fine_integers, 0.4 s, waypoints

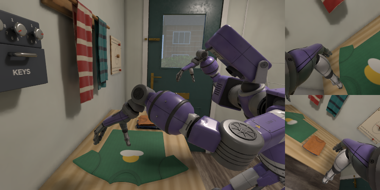R 304 -449 318, 0 0 -100, 100 0 0, 96, tips 15 -12 123, 21 106 124, 4 106 125, -13 107 122. L 695 187 147, 6 1 -100, -100 5 -6, 96, tips 15 12 123, 21 -106 124, 4 -106 125, -13 -107 122. Base. Camera 549 709 449, 7 -97 -21, -100 -7 2
30425,-44924,31751,-22210,-22218,-2,9600,1494,-1202,12307,2112,10563,12425,394,10631,12533,-1255,10666,12163,69513,18669,14730,-21216,22392,-536,9600,1510,1206,12307,2108,-10575,12420,398,-10631,12527,-1252,-10685,12157,0,0,0

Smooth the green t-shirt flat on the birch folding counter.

33164,-51991,24728,-24027,-16962,-4044,9600,1492,-1200,12307,2112,10562,12425,393,10631,12533,-1256,10666,12164,68684,19077,14293,-22250,22189,23,9600,1509,1200,12308,2108,-10570,12422,399,-10624,12529,-1252,-10686,12156,1,22,0
